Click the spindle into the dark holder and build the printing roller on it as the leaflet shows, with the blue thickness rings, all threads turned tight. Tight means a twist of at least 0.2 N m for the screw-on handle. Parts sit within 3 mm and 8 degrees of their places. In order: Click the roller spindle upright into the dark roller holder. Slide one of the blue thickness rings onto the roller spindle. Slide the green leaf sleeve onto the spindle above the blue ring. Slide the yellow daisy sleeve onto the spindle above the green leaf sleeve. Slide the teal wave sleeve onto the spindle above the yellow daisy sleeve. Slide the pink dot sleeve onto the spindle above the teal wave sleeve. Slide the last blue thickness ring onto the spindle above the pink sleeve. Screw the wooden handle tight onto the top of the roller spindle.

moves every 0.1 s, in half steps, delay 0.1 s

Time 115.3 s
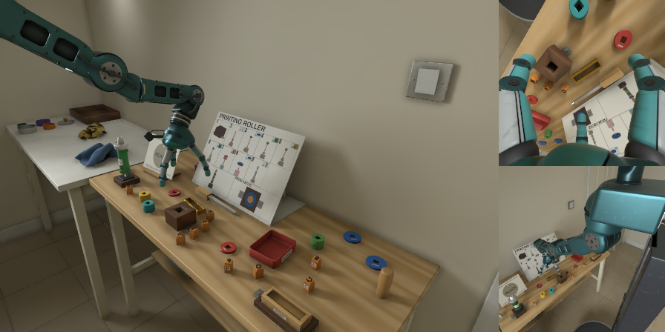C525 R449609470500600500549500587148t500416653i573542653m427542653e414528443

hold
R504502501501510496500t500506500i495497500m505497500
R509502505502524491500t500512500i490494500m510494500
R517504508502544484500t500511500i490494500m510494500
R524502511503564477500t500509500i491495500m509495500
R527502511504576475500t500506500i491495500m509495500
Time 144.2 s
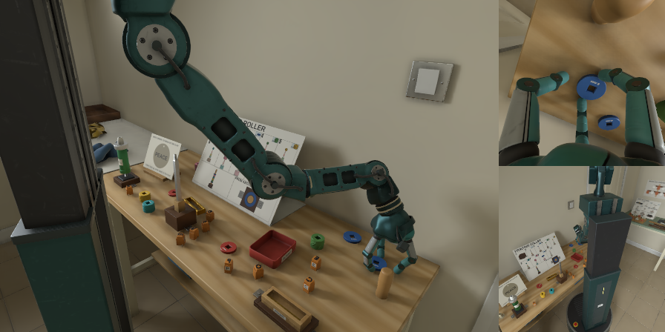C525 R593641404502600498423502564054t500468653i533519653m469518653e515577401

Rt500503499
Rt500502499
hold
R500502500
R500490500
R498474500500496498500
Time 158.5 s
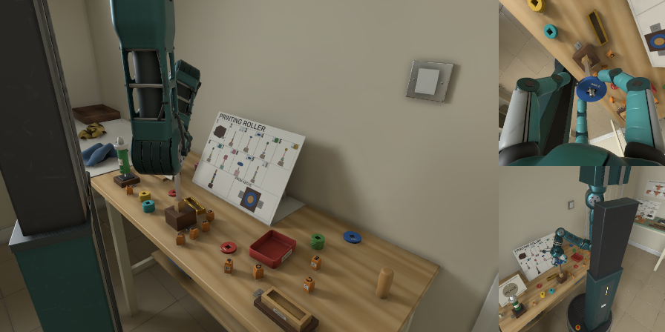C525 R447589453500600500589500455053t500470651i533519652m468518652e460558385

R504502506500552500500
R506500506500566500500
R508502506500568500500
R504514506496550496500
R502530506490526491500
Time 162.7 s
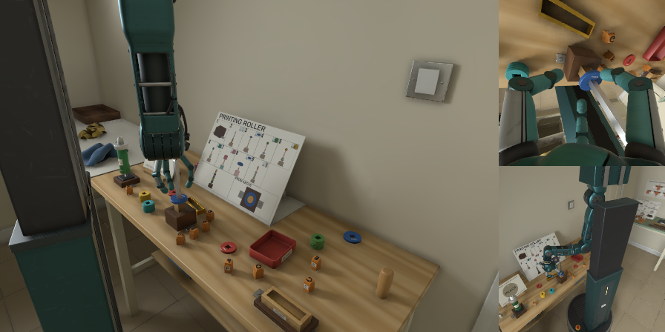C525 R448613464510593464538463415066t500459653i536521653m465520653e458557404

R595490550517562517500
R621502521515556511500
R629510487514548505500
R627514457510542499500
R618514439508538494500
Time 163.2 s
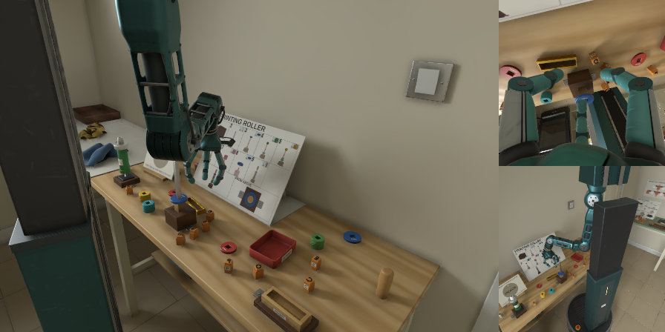C525 R477615464489597476498476403066t500459653i536521653m465520653e463557399

R610514426506536492500
R607512420504534492500
R605512416505534490500
R607512418505536488500
R607512420505538486500
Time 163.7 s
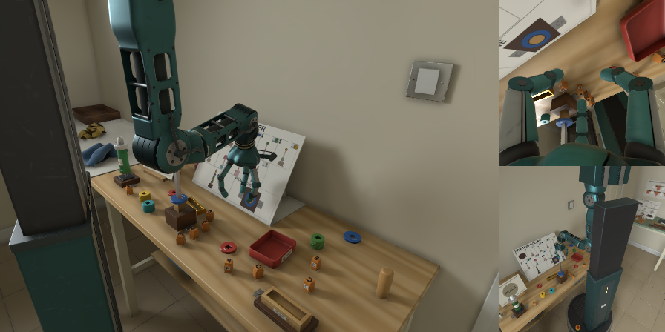C525 R505617444489598486466483408066t500459653i536521653m465520653e459558389

R611512424505536484500
R612518430503534484500
R618522441503532484500
R621526453505530486500
R622530465507526486500
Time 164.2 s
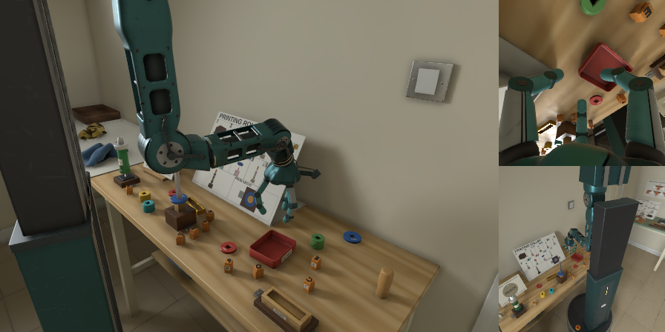C525 R531622430496600493440492420066t500459653i536521653m465520653e464558392

R618534475507524488500
R607536484506520492500
R581534491506516496500
R550528495506512498500
R522518497
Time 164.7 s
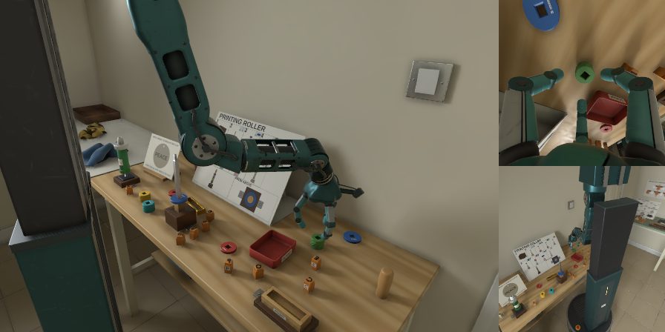C525 R555630426499600499427499431066t500459653i536521653m465520653e481555397

hold
R498500500500500498500
hold
hold
R504516506t500502500i498499500m501499500
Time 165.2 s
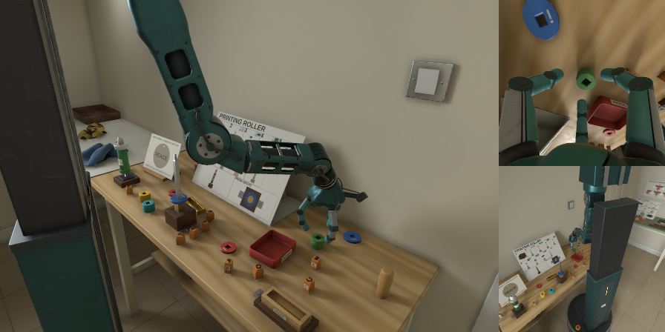C525 R556631426500600500427500432066t500459653i536521653m465520653e482555397

R506532508t500504499i496497499m505497499
R504538508t500502500i498499500m501499500
R502530504
R500518500
hold
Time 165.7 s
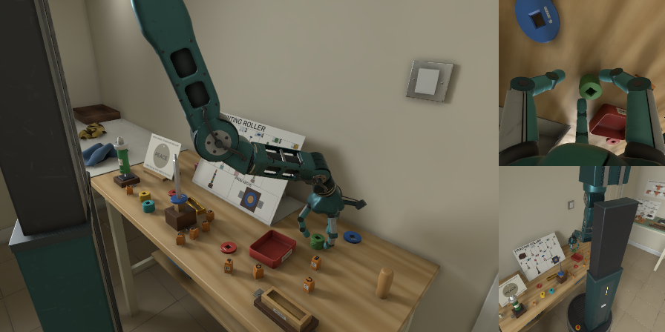C525 R557638428500600500427500432061t500461653i534520652m466519653e486554398

hold
hold
hold
Ri494497500m506496500
Ri495497501m505497501
Ri495497501m505497501
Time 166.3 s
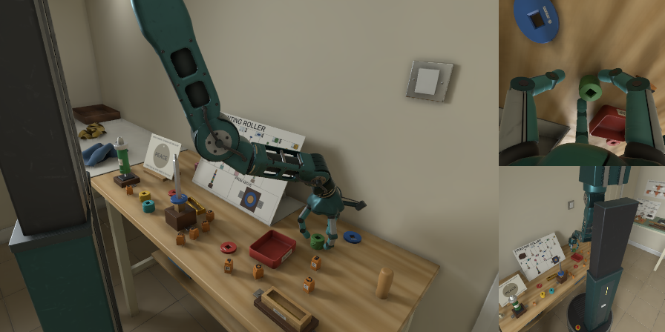C525 R557638427500600500427500432055t500461653i530517653m470517653e486554398

Ri495497501m506497500
Ri494496500m507496499
Ri493496499m507496499
Ri492496498m507496499
Rm508495498
Rm509495497
Rm509495497
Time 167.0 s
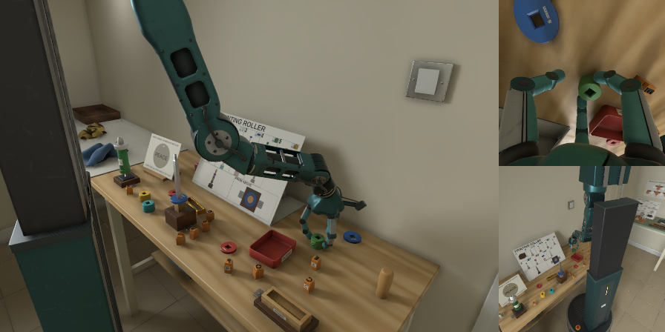C525 R556638427500600500427500432049t500461653i527515654m475515654e486554398

Rm509495497
hold
R500498500
R500486500
R498472500500496500500
R492458498498478502500
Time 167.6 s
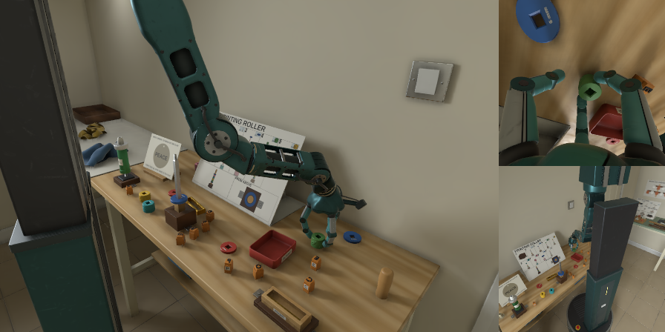C525 R556635427500600500427500431049t500461653i527515654m475514654e484554398

R482452495494458504500
R471454490494436506500
R461460488494424506500
R455464483498416504500
R453466481502416504500
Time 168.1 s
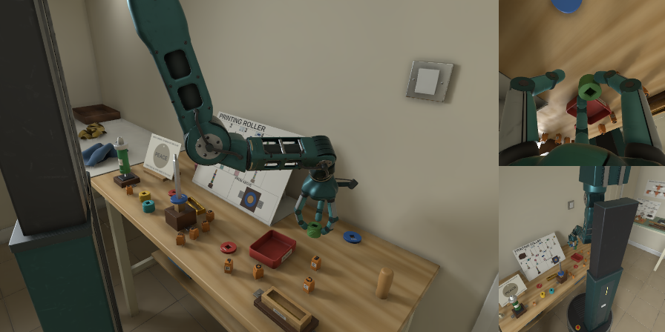C525 R549624425499600495474495404049t500461653i527515654m475514654e481555396

R453468481504418504500
R455472481506422502500
R461478484506436502500
R471484488506454502500
R484492493504476502500
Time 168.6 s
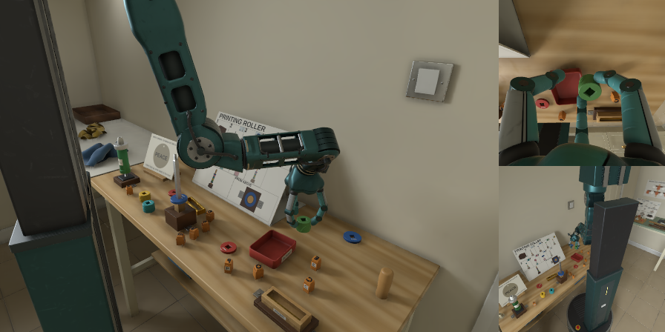C525 R538618421501600499533499406049t500461653i527515654m475514654e479556394

hold
R500500500
hold
B499500500
B490500500
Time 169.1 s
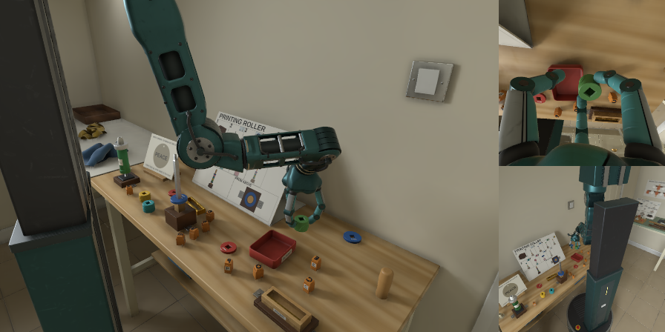C525 R538617420500600500537500407049t500461653i527515654m475514654e479556394

B475500500
B460500501
B451500502
R490494495500498498500 B451500502
B459500502
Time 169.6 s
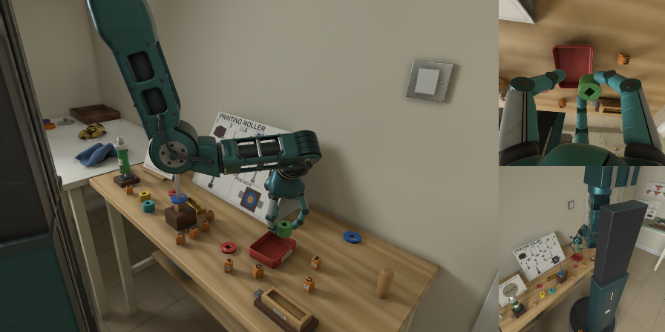C525 R520617412500600500537500407049t500461653i527515654m475514654e462556385

B476500502
hold
hold
hold
hold
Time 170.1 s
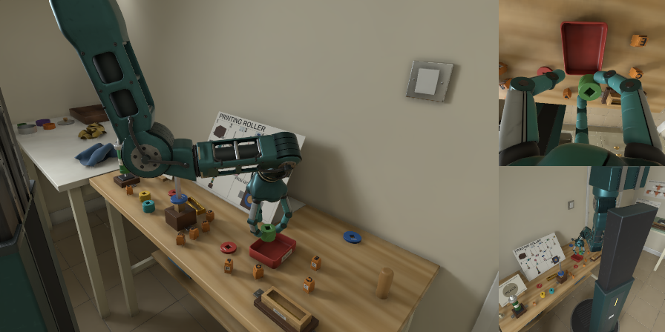C525 R516618410500600500538500407049t500461653i527515654m475514654e457556383

hold
hold
hold
hold
hold
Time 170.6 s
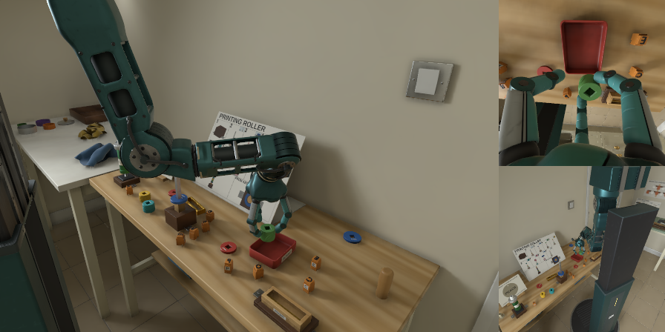C525 R515617410500600500538500407049t500461653i527515654m475514654e457556383

R500500500
R496498500500498498500
R492498504500488494500
R489498511501472488500
R485496523499452478500
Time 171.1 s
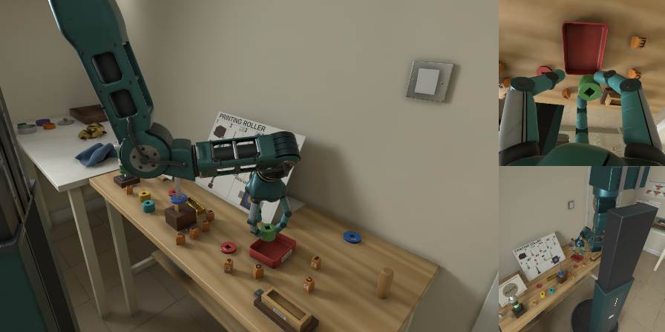C525 R514617411504600501546499411049t500461653i527515654m475514654e455556383

R478494531500434470500
R472492532500424468500
R470490532502422466500
R468488534502420466500
R468486534502420468500
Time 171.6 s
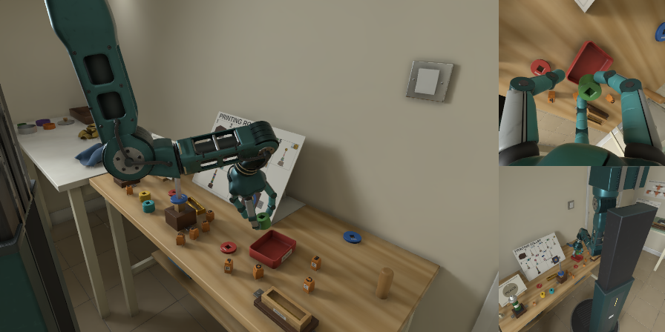C525 R507615420531594515589476462049t500461653i527515654m475514654e445558382

R468482534502418468500
R468482534502418470500
R466478534502420470500
R466476534502420470500
R464474532502418470500
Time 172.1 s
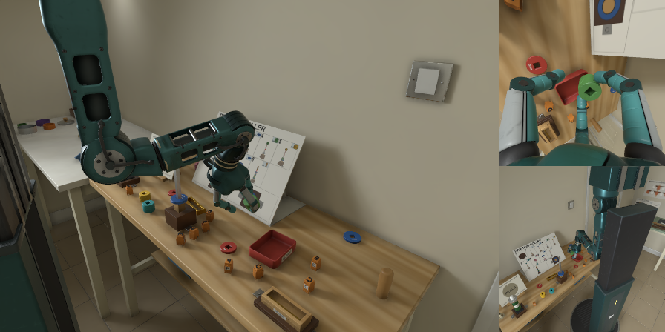C525 R499609429536584541584452526049t500461653i527515654m475514654e436558379

R466472532500418470500
R466468532498418470500
R466468530498418472500
R464466530498416474500
R464466528496416474500
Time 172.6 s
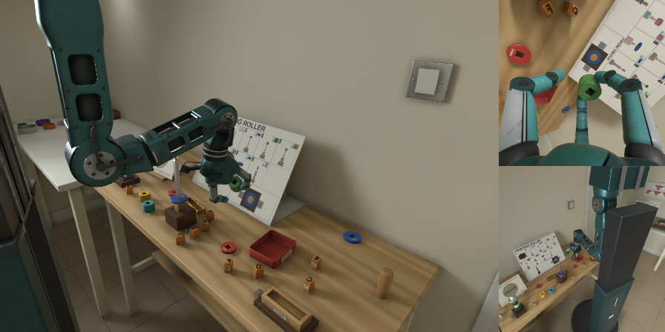C525 R490602437520578559538438569049t500461653i527515654m475514654e433558376

R464462528496416474500
R464460528496418474500
R464460526494418474500
R464460526494418474500
R465458524494416474500
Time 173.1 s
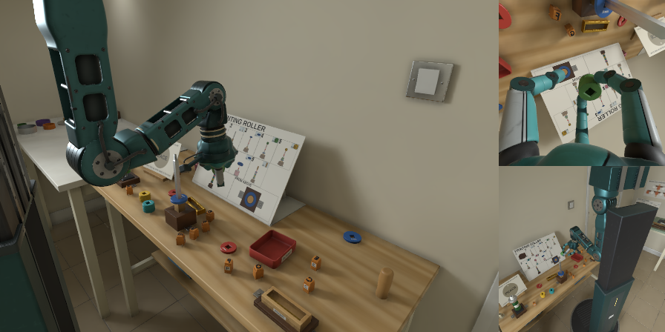C525 R481592444494580560468441574049t500461653i527516654m475514654e435558377

R465458524492416473500
R463458522492418473500
R463460520492418473500
R463460518494418472500
R463462518494418472500
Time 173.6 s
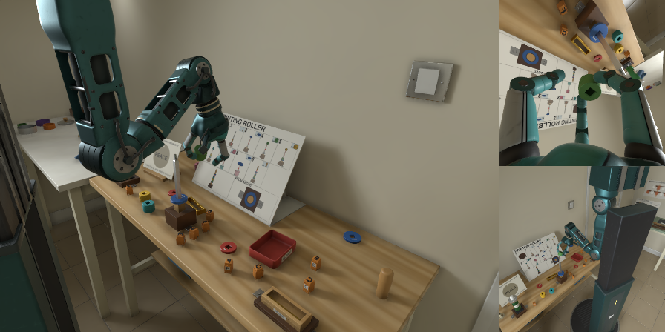C525 R471581448476588542414461532049t500461653i527516654m475514654e439558382

R463464518492418469500
R463468518492418469500
R463472516492420469500
R461478514492420469500
R461484512490420469500
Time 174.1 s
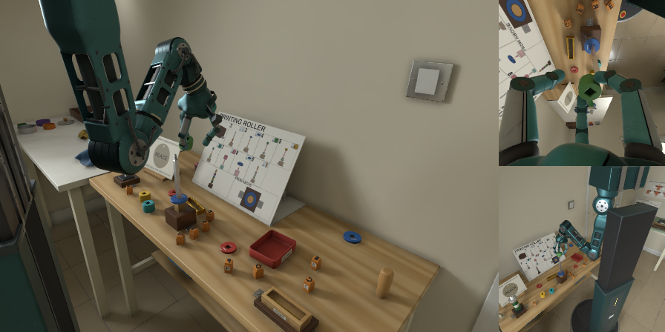C525 R460573452482597515409489460049t500461653i527516654m475514654e440557387

R461490512490422469500
R463498508490428471500
R468504506489438475500
R476506503491456483500
R486504501495474490500
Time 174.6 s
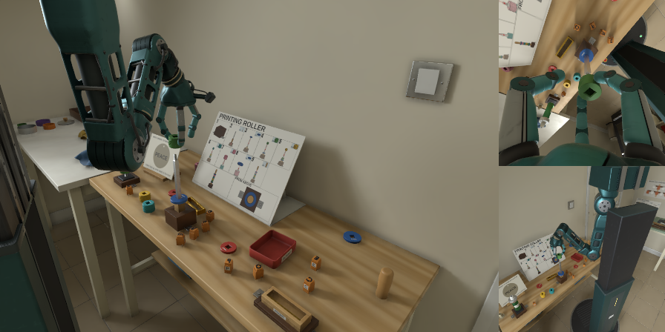C525 R453573454498600501439500421049t500461653i527516654m475514654e439557388

R494502500
hold
hold
R500514502
R500528504
R500534504
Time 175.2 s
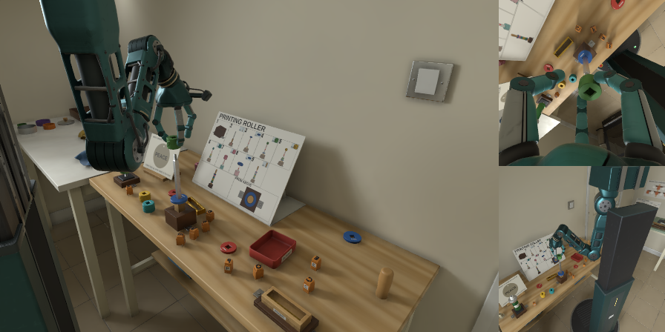C525 R453575454500600500443500418049t500461653i527516654m475514654e438558386

R500530502
R500530500
R500530500
R500532500
R500536500
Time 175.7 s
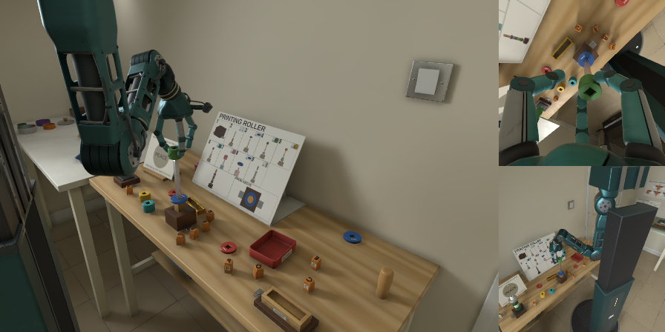C525 R452584454500600500443500418049t500461653i527516654m475514654e438558382

R502542500498500502500
R502546500494500506500
R502550502483500513500
R502552504473500518500
R504552506467500522500
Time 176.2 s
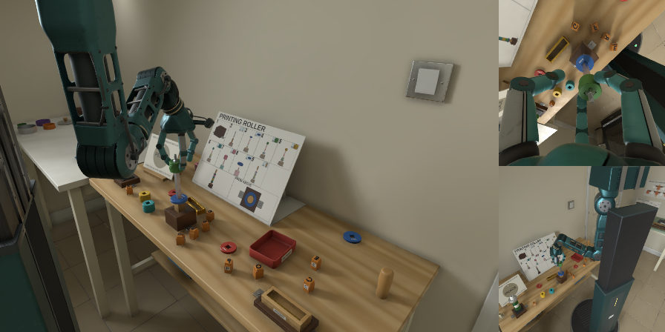C525 R453595454494599492443490418049t500461653i527516654m475514654e438558384

R504552506467500524500
R504552504469500524500
R502552502471500520500
R502554500481500513500
R500554500
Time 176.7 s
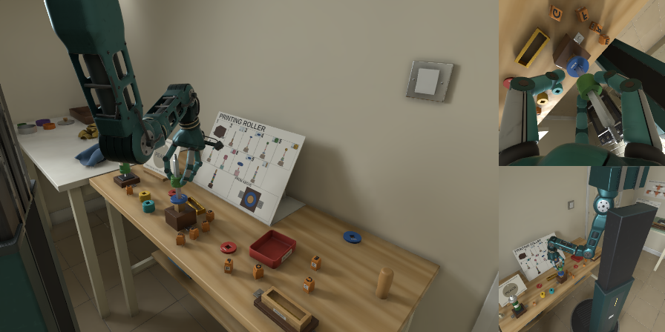C525 R453609454475590464448456426049t500461653i527516654m476514654e443556399

R500546500
R500534500
R500518498
hold
hold
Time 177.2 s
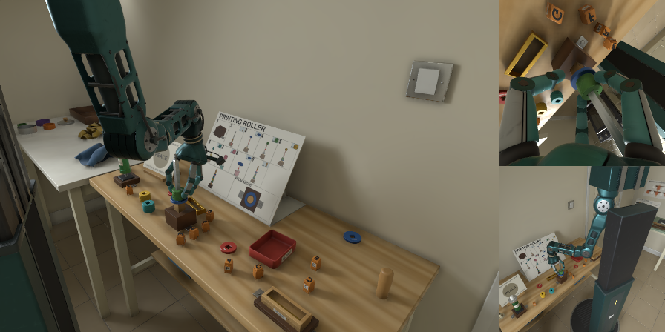C525 R453617454474589463449455427049t500461653i527516654m476514654e443556399

Ri494497498m503498499
R500500500i498499500m501499500
R500498500t500499500i501500500m499500500
R502494502t500498500i501501500
R507470512t500497500i502501500m499501500
R514448529502498498500t500497500i502501500m498501500
R504450562509490487500t500499500
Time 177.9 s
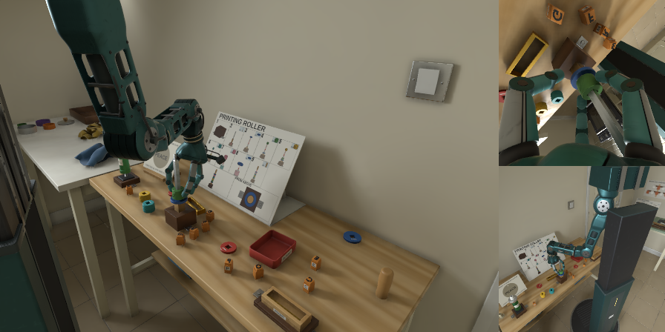C525 R454612457475590464449456426054t500458653i530517654m473515654e443555401

R485474589518482475500t500502500i503502499m497502499
R442510593524480475500t500504500m495503499
R405538576525484483500t500505500i501501499
R381554555525486489500i500500499
R373560543524484493500m499500499
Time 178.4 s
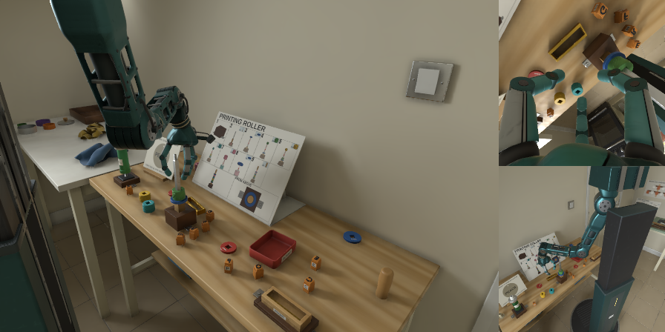C525 R442614476494597477454477414057t500462653i532519653m469518653e437553408

R376560533526482496500
R382558527526482498500
R405552520524484499500
R431544512518486499500
R464528504512492501500
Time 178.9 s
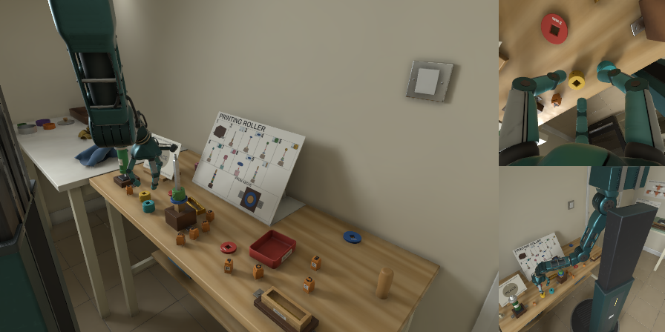C525 R414628484500600497467497406056t500463653i532518653m468518652e428552409

hold
hold
hold
hold
hold
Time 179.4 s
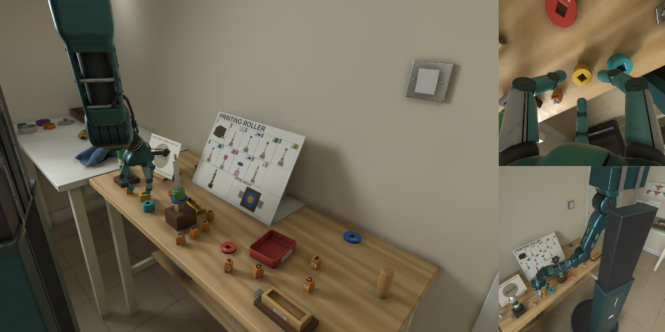C525 R411630484500600500469500405056t500463653i532518653m468518652e428552408

R500500502500520500500
R500500500500540500500
R500500500500560498500
R502502500498570498500
R502502502500560500500
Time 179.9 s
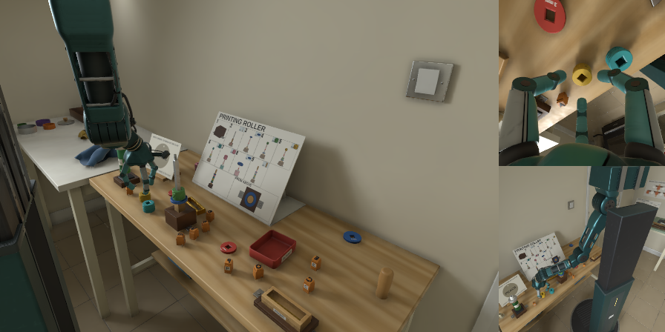C525 R411630484500600500441500419056t500463653i532518653m468518652e424550414

R500506500500538500500
R500516498500518500500
R500526500
R500532500
R500528500
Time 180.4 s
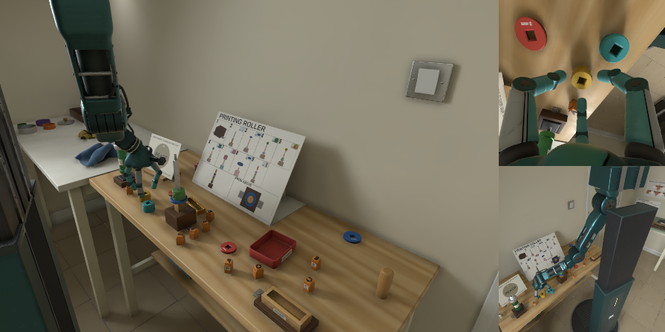C525 R412635484500600500423500436056t500463653i532518653m468518652e421546420

R500518500
R500506500
hold
hold
hold
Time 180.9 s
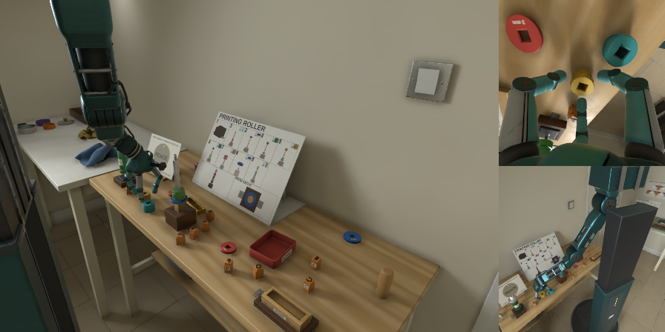C525 R412637484500600500423500436056t500463653i532518653m468518652e420545421

hold
Rt500506500i495497500m504498500
Rt500511500i490494500m509495500
Rt500503500i498499499m502499500
Rt500505498i492496497m507496498
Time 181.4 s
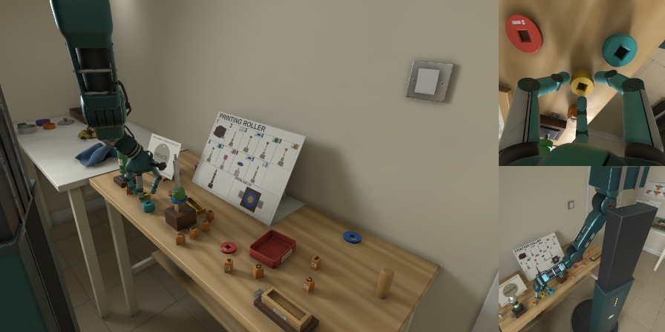C525 R412637484500600500423500436042t500471653i525515653m474515652e420545421

Rt500503500i497498500m502499500
Rm503498501
Rt500498501i502501501m502499501
Rt500503499i496498498m504498499
Rt500509496i489494495m510494495
Ri488493495
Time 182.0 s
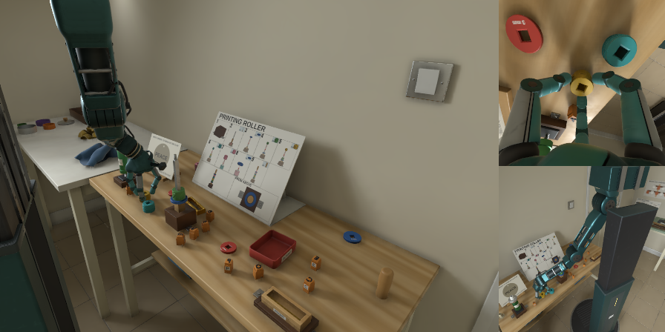C525 R412637484500600500423500436037t500473652i523513652m477513652e420545421

R500492500t500510497i487493495m511493495
R500480500t500510496i487492494m512493494
R504458498i486492494m513493494
R512432495498502498500t500511496
R527410486498504498500i485491493m514492494
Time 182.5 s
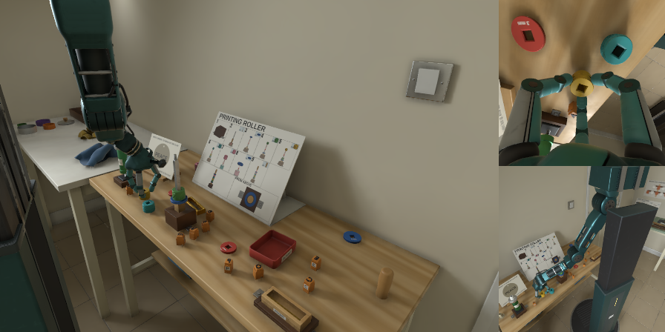C525 R413629484500600500423500436034t500474652i522513652m478513651e423548416

R543396477498504498500t500513495i483490492m516491493
R558390465498506498500t500515494i481489491m518490492
R565384460
R567384454498504500500
R567384452500504502500
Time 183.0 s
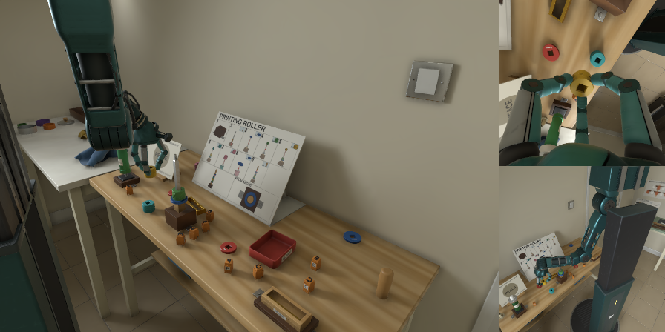C525 R426601476501600500421501439034t500475652i522513651m478513651e431554403

R567386448502504502500
R568388442504504502500
R568404432
R571432422500504500500
R565460426
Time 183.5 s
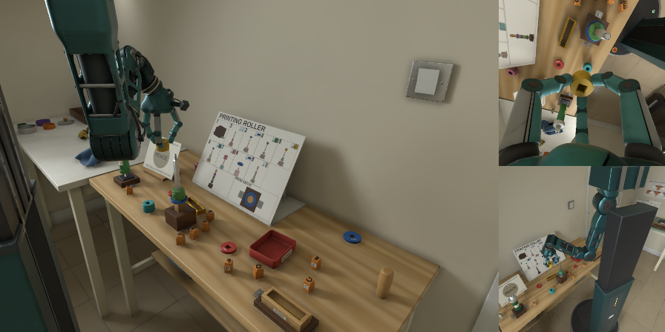C525 R443576460499600503419501441034t500475652i522513651m478513651e436557394

R550488441494504498500
R530502464
R513504483
hold
R500500500498500498500
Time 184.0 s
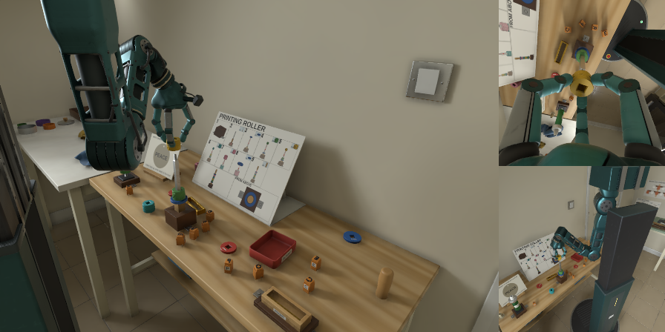C525 R450575451499600501418500443034t500475652i522513652m478513651e438557388

hold
hold
R502514500500498500500
R504526500500496500500
R504532498500496500500
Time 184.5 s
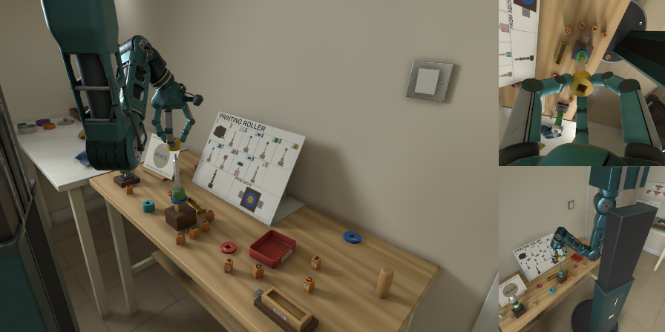C525 R451576451500600500419500442034t500475652i522513652m478513651e438558387

R502528500
R500528500
R500530500
R500540500
R500552500
